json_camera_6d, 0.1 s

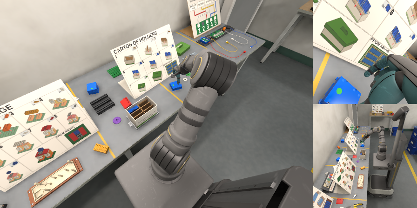R 121 -157 834, 3 58 81, -26 -78 57, 43, tips 12 1 104, 12 77 105, 5 37 62. Base. Head -40 55. Camera 1466, 0 -57 -82
{"arm": {"position": [0.121, -0.157, 0.834], "rotation": [-0.966, 0.224, -0.128, -0.257, -0.783, 0.566], "gripper": 0.043, "thumb": [0.012, 0.001, 0.104], "index": [0.012, 0.077, 0.105], "middle": [0.005, 0.037, 0.062]}, "base": [0.000, 0.000, 0.000], "head": [-0.698, 0.958]}

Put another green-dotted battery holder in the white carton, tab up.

{"arm": {"position": [0.148, -0.153, 0.850], "rotation": [-0.940, 0.279, -0.194, -0.340, -0.772, 0.537], "gripper": 0.043, "thumb": [0.012, 0.001, 0.104], "index": [0.013, 0.077, 0.105], "middle": [0.005, 0.037, 0.063]}, "base": [0.000, 0.000, 0.000], "head": [-0.699, 0.958]}
